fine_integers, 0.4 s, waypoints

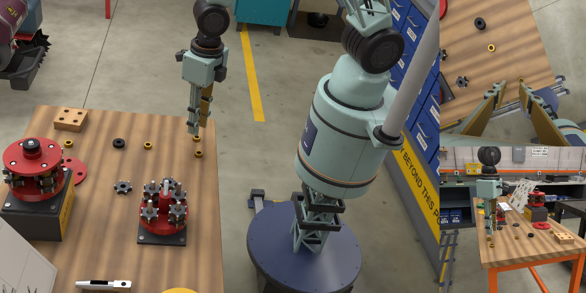R 528 132 90, 0 2 -100, -50 -87 -2, 39. Camera 615 1255 924, -11 -77 -63, -99 4 13
52790,13216,9001,-30156,8067,134,3922

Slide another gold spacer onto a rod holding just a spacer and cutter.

52330,10156,5067,-30320,8125,37,3922
